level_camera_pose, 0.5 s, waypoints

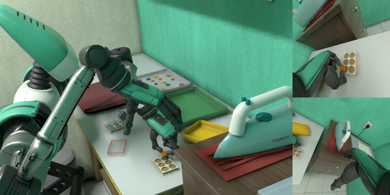R -36 424 766, 0 100 -1, 100 0 9, 96, tips 15 -12 123, 21 106 124, 4 106 125, -13 107 122, -28 104 102. L -13 682 1038, -1 100 2, -82 -1 57, 8, tips 18 -30 106, 18 -62 107, 6 -44 67, -10 -41 60, -21 -41 54. Base. Camera 1505, -5 41 91, 99 11 0
R491606441500600499600500509096t500500500i500500500m500500500r500500500l500500500 L497670509499600502418499557008t500500500i500500500m500500500r500500500l500500500 B500500500

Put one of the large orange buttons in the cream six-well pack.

L497675509499600502418499557005t500499500i501503499m500499500l500500501
